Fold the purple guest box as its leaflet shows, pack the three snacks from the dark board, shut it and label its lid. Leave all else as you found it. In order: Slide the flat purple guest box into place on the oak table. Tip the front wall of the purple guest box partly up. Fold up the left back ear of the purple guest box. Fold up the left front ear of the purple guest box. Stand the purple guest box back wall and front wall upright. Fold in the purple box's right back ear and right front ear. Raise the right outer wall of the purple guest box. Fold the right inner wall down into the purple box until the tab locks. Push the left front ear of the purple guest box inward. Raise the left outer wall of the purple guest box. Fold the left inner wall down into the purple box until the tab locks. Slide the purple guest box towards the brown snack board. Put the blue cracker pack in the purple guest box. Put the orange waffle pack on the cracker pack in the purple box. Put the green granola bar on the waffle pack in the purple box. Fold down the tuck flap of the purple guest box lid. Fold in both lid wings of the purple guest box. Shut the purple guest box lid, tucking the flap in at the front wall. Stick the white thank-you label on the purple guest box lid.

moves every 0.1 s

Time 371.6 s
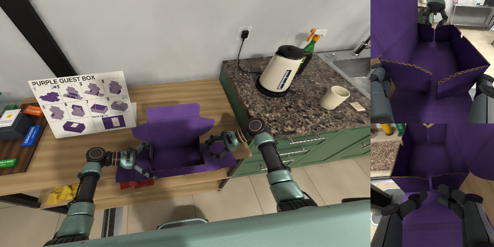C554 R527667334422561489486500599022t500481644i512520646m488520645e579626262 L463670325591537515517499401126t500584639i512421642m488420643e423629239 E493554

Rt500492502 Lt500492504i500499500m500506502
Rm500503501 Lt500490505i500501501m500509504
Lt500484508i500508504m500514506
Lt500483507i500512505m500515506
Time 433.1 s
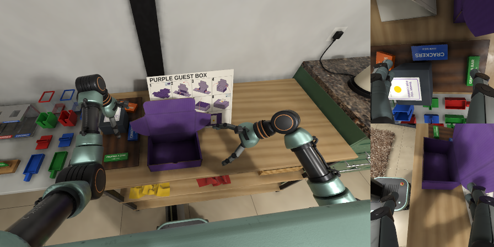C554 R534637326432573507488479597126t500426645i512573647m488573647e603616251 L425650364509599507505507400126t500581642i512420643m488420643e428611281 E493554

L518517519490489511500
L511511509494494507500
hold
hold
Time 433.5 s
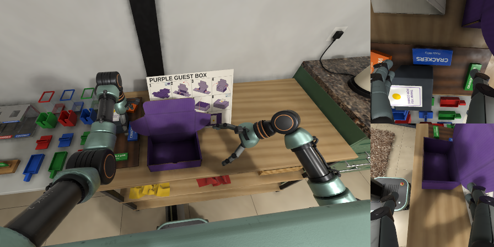C554 R534637326432573507488479597126t500426645i512573647m488573647e603616251 L429654368500600500512500401126t500581642i512420643m488420643e436604289 E493554

L498499499501500500500
hold
L500503499
L501519498
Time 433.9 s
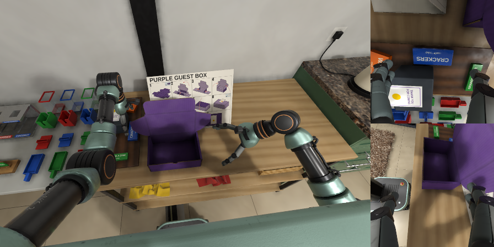C554 R534637326432573507488479597126t500426645i512573647m488573647e603616251 L429655368500600500512500401126t500581642i512420643m488420643e436604289 E493554

L501535498
L500539498
L499534499
L499526499
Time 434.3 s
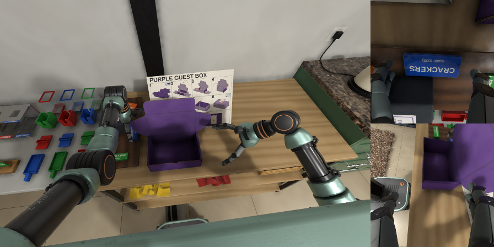C554 R534637326432573507488479597126t500426645i512573647m488573647e603616251 L429671368500600500512500401126t500581642i512420643m488420643e436605289 E493554

L500517499
L500509498
hold
hold
hold
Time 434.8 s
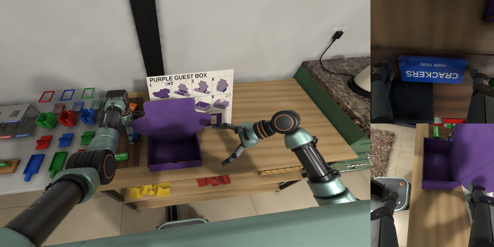C554 R534637326432573507488479597126t500426645i512573647m488573647e603616251 L429675368500600500512500401126t500581642i512420643m488420643e436604289 E493554

Lt500496502i500504502m500504502
Lt500495503i500505503m500505503
hold
Lt500497502i500504502m500505502
Lt500497501i500505501m500506501
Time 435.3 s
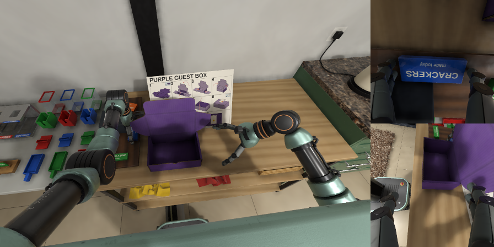C554 R534637326432573507488479597126t500426645i512573647m488573647e603616251 L429675368500600500512500401126t500576645i512425646m488425646e436604289 E493554

Lt500497501i500505501
Lt500496500i500505500m500505500
Li500505500m500505500
Lt500496500i500504500m500505500
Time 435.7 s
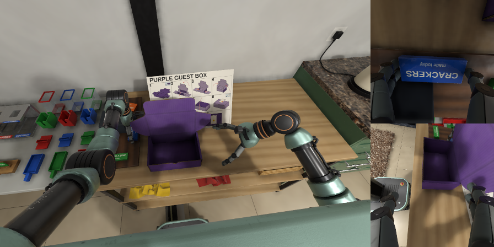C554 R534637326432573507488479597126t500426645i512573647m488573647e603616251 L429675368500600500512500401121t500571646i512433647m488433647e436604289 E493554

Lt500496500i500504500m500505500
Lt500496500i500504500m500505500
Lt500501500i500504500m500499500
Lt500498501i500501501m500502501
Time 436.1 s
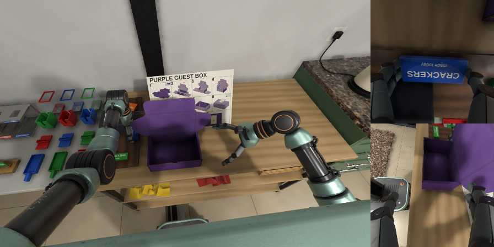C554 R534637326432573507488479597126t500426645i512573647m488573647e603616251 L429675368500600500512500401118t500571645i512436647m488435646e436604289 E493554

Lt500493502i500503501m500505501
Lt500489503i500505502m500508502
Li500506501
Lt500490502i500507501m500509501
L499494499i500507501
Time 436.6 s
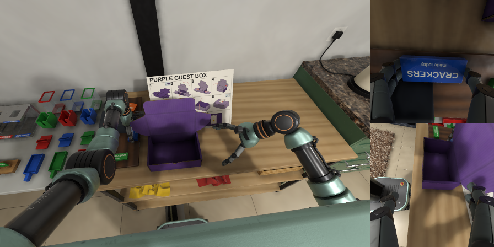C554 R534637326432573507488479597126t500426645i512573647m488573647e603616251 L429675368500600500512500401114t500567646i512436647m488437647e436604289 E493554

L499487499
L500475499
L500467498
L500477498
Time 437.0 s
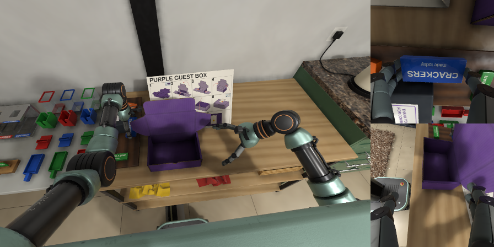C554 R534637326432573507488479597126t500426645i512573647m488573647e603616251 L429666368500600500512500401113t500567646i512437647m488437647e436605288 E493554

hold
hold
hold
L500498499
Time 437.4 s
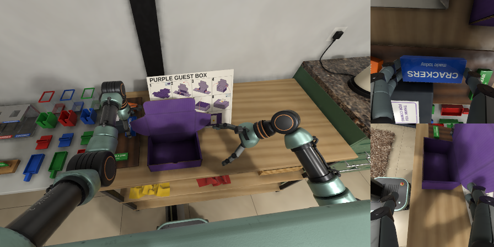C554 R534637326432573507488479597126t500426645i512573647m488573647e603616251 L429664368500600500512500401113t500567646i512437647m488437647e436605288 E493554

L500495499
L501484501502500497500
L502470504504501494500
L501458501505502491500
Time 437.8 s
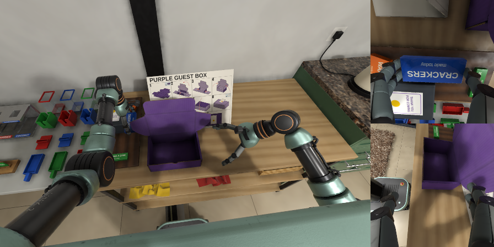C554 R534637326432573507488479597126t500426645i512573647m488573647e603616251 L430655369506600504511503401113t500567646i512437647m488437647e435605288 E493554

L498452496507502489500
L490457482509503485500
L482465467509503482500
L480479454508503482500
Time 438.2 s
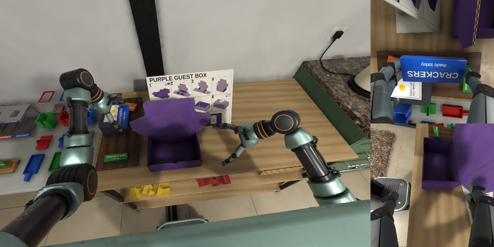C554 R534637326432573507488479597126t500426645i512573647m488573647e603616251 L425638360528595516509514401113t500567646i512437647m488437647e423611280 E493554

L483493447507503483500
L490503443506503484500
L499506443504503485500
L510506446503502486500
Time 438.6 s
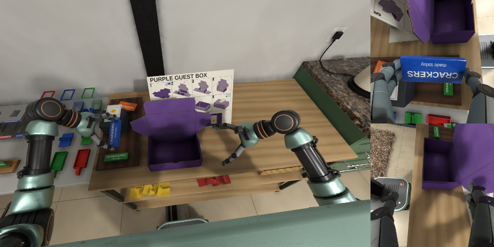C554 R534637326432573507488479597126t500426645i512573647m488573647e604616251 L423638340546586522509520402113t500567646i512437647m488437647e402617253 E493554

L520504450502501486500
L527501457501501488500
L530498466501501490500
L530496475500500492500
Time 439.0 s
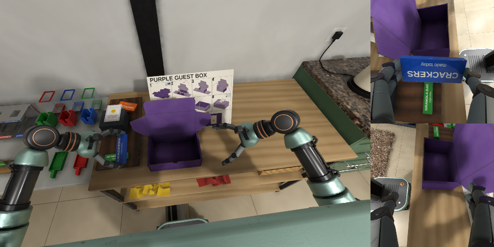C554 R534637327432573507488479597126t500426645i512573647m488573647e603616252 L436638320562575524511521403113t500567646i512437647m488437647e392616232 E493554

L526495482500500494500
L515496490
hold
hold
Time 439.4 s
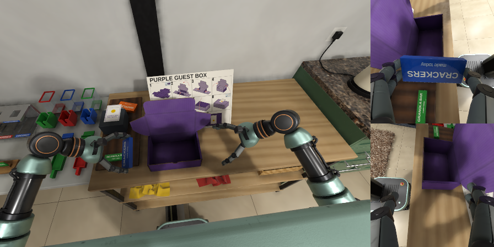C554 R534637327432573507488479597126t500426645i512573647m488573647e603616252 L441637317564573524512521403113t500567646i512437647m488437647e394617227 E493554

hold
hold
B498503495
B495508487
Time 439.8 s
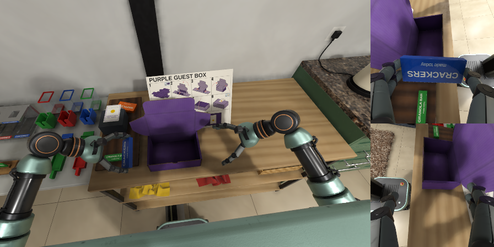C554 R534638326432573507488479597126t500426645i512573647m488573647e603616252 L441637317564573523512521403113t500567646i512437647m488437647e394616226 E493554

B492514477
B489519468
B485524459
B482529451
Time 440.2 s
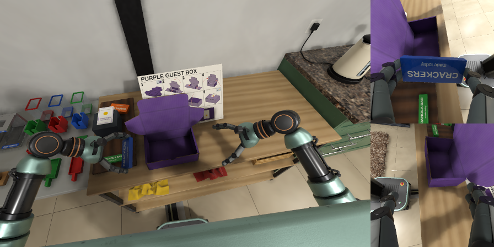C554 R534637326432573507488479597126t500426645i512573647m488573647e603616251 L441637317564573523512521403113t500567646i512437647m488437647e393616227 E493554

B480534444
B479537439
B478541432
L499500500 B476544427
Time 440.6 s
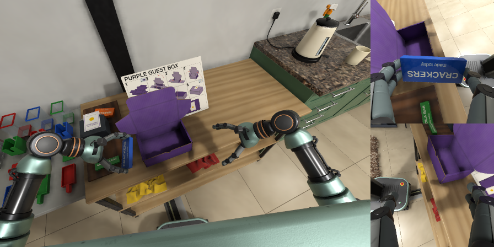C554 R535637326432573507488479597126t500426645i512573647m488573647e606616254 L442638316565572523512521403113t500567646i512437647m488437647e398617224 E493554

B475549422
B474551419
B473549420
B473548419
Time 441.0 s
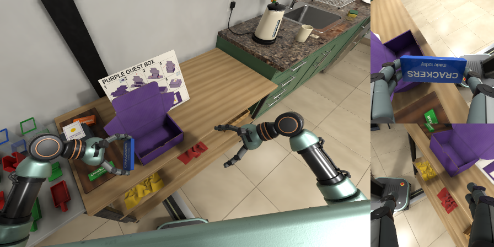C554 R537637324432573507487479597126t500426645i512573647m488573647e613612253 L445637314564573524512521403113t500567646i512437647m488437647e400617222 E493554

R505502499 B473548420
B472549421
B475546427
B478543429
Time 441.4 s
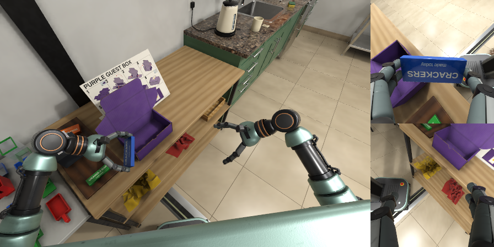C554 R538637329432573507488479597126t500426645i512573647m488573647e612617259 L445638319565572524512521403113t500567646i512437647m488437647e407620231 E493554

B479542429
B480537438
B481530448
R517502489 L515497493 B483524456
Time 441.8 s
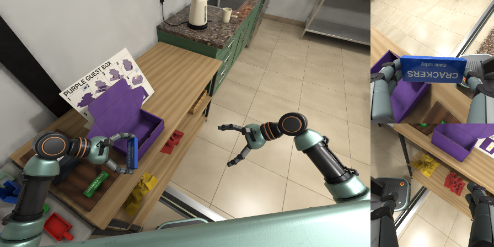C554 R542637326432573507488479597126t500426645i512573647m488573647e621609254 L450637316564573525513522403113t500567646i512437647m488437647e409621228 E493554

R506505500500499500500 L505505504 B488519464
R499503501 B494515475
L497503498t500493501m500509502 B498512486
R501496489 L497499491 B501507493
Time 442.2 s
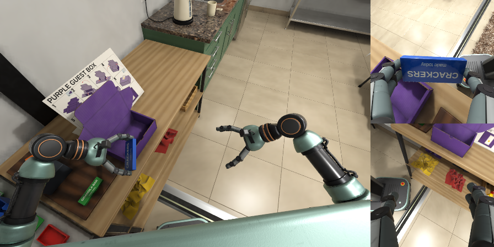C555 R539638320432573506487480597126t500426645i512573647m488573647e618609241 L447638311564573523512520403113t500567646i512437647m488437647e402618217 E493554

hold
R508499493 L500499494
hold
R512503501
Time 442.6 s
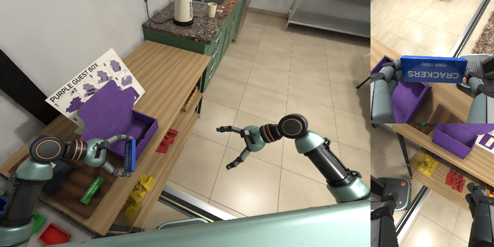C555 R540637321432573506487480597126t500426645i512573647m488573647e620608244 L448637312565572524512521403113t500568646i512437647m488438647e402617220 E493554

hold
hold
hold
hold
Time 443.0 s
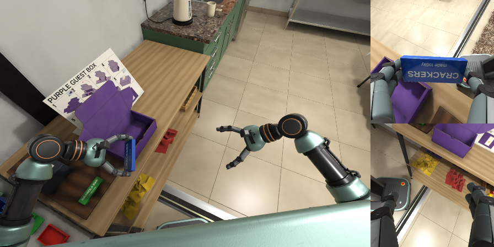C555 R539637320432573506487480597126t500426645i512573647m488573647e619608242 L447637311565573523512521403113t500568646i512437647m488438647e400617218 E493554

L500501496
R506500495 L501499498501500500500 B500500500
L502498505507500503500
L502498513515501507500
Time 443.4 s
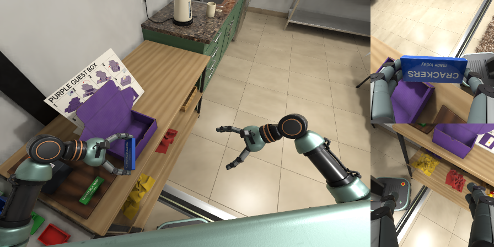C555 R540637321432573506487480597126t500426645i512573647m488573647e620608243 L447636314563572529511528405113t500568646i512437647m488438647e401617219 E493554

L502503523518503512500
L501508531517505516500
L499513538512509520500
L497516542508512522500
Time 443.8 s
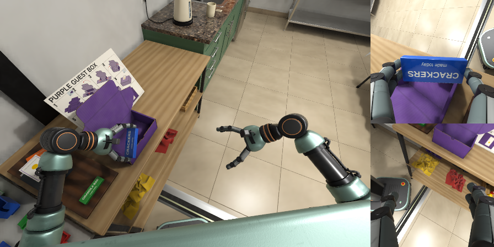C555 R540637321432573506487480597126t500426645i512573647m488573647e619608243 L445640329548578540491549413113t500568645i512437647m488438647e417625227 E493554

L498517541503515522500
L497516538498517523500
L497513531495517522500t500491502m500507501
L497510526494517520500
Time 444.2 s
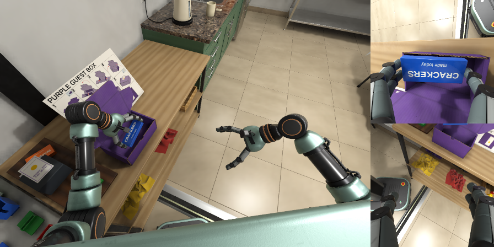C555 R539637320432573506487480597126t500426645i512573647m488573647e619608242 L442647342531591529460540418113t500568645i512437647m488438647e436626249 E493554

L496508521494517517500
L496505518493517516500
L497503514492517515500
L499502512492517513500
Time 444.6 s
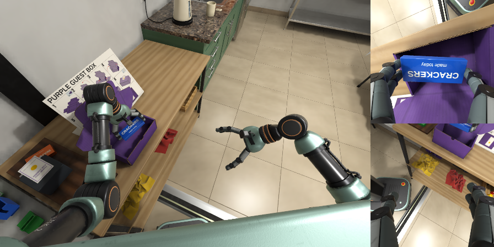C555 R539637319432573506487480597126t500426645i512573647m488573647e619608241 L439649351512599510430516430113t500568646i512437647m488438647e444619265 E493554

L499501510492517512500
L499501508493516511500
L500500505495511508500
hold
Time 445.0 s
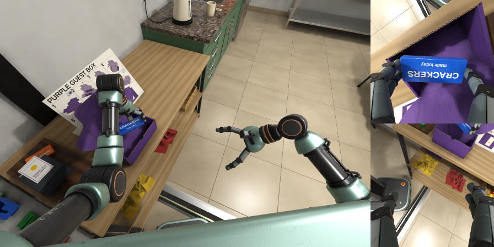C555 R539637319432573506487480597126t500426645i512573647m488573647e618608241 L438650355501600499417500444113t500568646i512437647m488438647e448613274 E493554

L502500498500501501500
hold
L501500497
L493506494
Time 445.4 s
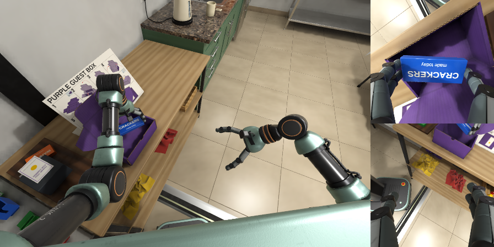C555 R539637319432573506487480597126t500426645i512573647m488573647e619608241 L437650354501600500417500444113t500568646i512437647m488438647e448613274 E493554

L484514491501498500500
L485523492
L492529495
L499533496500500501500
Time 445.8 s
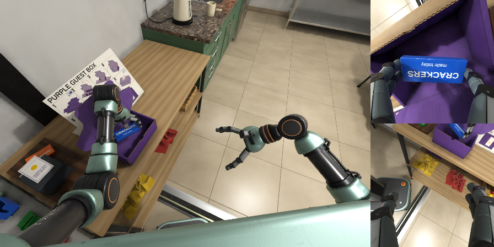C555 R539637319432573506487480597126t500426645i512573647m488573647e619608241 L431661352501600500418501442113t500568646i512437647m488438647e444616270 E493554

L502534497
L503533498
L503528498
L502522498500501500500
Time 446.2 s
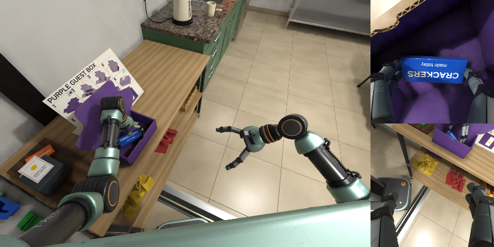C555 R539637320432573506487480597126t500426645i512573647m488573647e619608241 L432674352500600500419500442113t500568646i512437647m488438647e443617268 E493554

L502514497
L502507498
hold
hold
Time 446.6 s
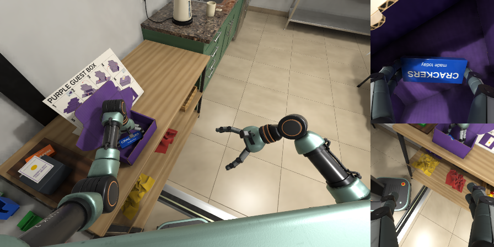C555 R539637319432573506487480597126t500426645i512573647m488573647e619608241 L432677352501600499418500442113t500568646i512437647m488438647e443617268 E493554

hold
Lt500492502i500504500m500506501
Lt500497501i500501500m500503501
Lt500501500i500499500m500499500
Lt500502500i500498500m500498500
Lt500503500i500497501m500497500
Lt500504500i500496501m500496500
Lt500507499i500491499m500490499
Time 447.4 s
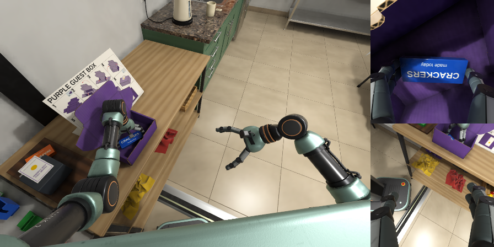C555 R539637319432573506487480597126t500426645i512573647m488573647e619608241 L432678352501600499418500442123t500573645i512432647m488432647e443617268 E493554

Li500492499m500491499
hold
Li500497499
Lm500499500
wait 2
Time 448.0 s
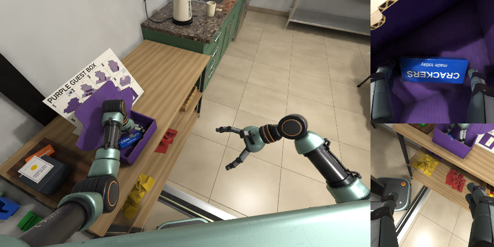C555 R539637319432573506487480597126t500426645i512573647m488573647e619608241 L432677352501600499418500442126t500578644i512424646m488424646e443617268 E493554

L501492499
L501483499
L502471499
L502459499
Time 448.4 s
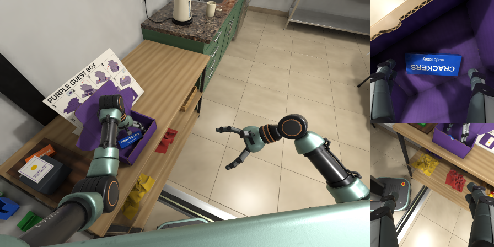C555 R539637319432573506487480597126t500426645i512573647m488573647e619608241 L431671352501600500418500442126t500578644i512424646m488424646e443617268 E493554

L502453499
L502454499
L503471499
L503489499
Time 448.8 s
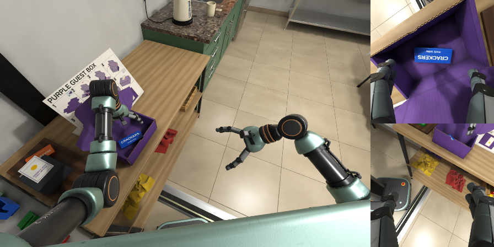C555 R539637319432573506487480597126t500426645i512573647m488573647e619608241 L431653352501600500418501442126t500578644i512424646m488424646e443615271 E493554

hold
hold
L500500482505503502500t500498501i500501501m500501501
L498499466511506503500
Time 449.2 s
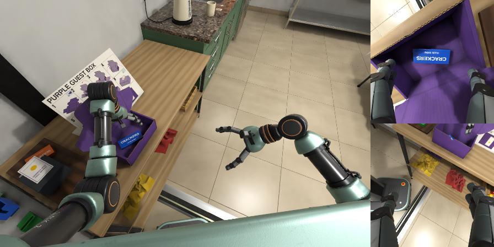C555 R539637319432573506487480597126t500426645i512573647m488573647e618608241 L431653347499600505417502444126t500577645i512424646m488424646e444617267 E493554

L497497455514507504500
L497494452514507503500i500501500m500501500
L497490450513505501500
L496483450512503497500
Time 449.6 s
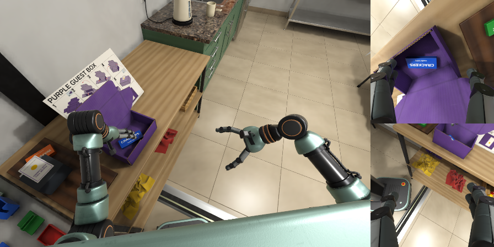C555 R539637320432573506487480597126t500426645i512573647m488573647e619608242 L428648328498596526413511452126t500576645i512425646m488425646e443629243 E493554

L493476457507499494500
L488471471500495491500
L482468481496493489500
L472468489491491490500
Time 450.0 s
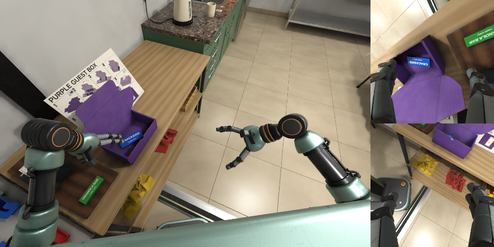C555 R539637321432573506487480597126t500426645i512573647m488573647e619608243 L423637317508595529418522448126t500576645i512425646m488425646e413624231 E493554

L462466495488489492500
L453468498488489494500
L447473499488490497500
L444481499490492499500
